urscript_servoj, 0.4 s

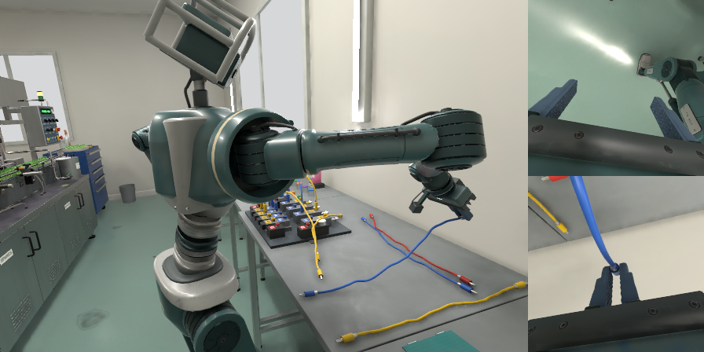R joints 98 50 -116 91 48 -51 -102, 635 -335 1018, 67 -19 -71, 26 97 -1, 12. L joints 73 104 -146 127 -149 36 -128, 89 404 791, 0 -2 -100, 0 -100 2, 110. Torso joints 472. Base. Camera -224 -682 1332, 51 83 -22, 84 -53 -6
servoj([1.7112, 0.8784, -2.0298, 1.5858, 0.8420, -0.8861, -1.7800]) # right
rq_move(227) # right
servoj([1.2735, 1.8213, -2.5542, 2.2172, -2.6070, 0.6243, -2.2308]) # left
rq_move(0) # left
set_torso([0.472])
set_base([0.000, 0.000, 0.0000])

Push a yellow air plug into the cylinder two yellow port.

servoj([1.4832, 0.7125, -2.0430, 1.2461, 0.6809, -0.6622, -1.6551]) # right
rq_move(255) # right
servoj([1.2715, 1.8235, -2.5508, 2.2184, -2.6042, 0.6249, -2.2345]) # left
set_base([0.000, 0.000, 0.0003])
